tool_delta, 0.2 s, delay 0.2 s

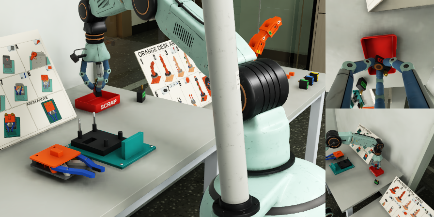R -214 521 1586, 1 100 2, -34 -2 94, 21, tips 0 -21 146, 15 9 146, -16 9 146. Base. Camera 1443, 0 35 94, 100 -1 0

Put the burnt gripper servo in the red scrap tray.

R501503532499500500485t500509497i486494493m515494493 B500500500
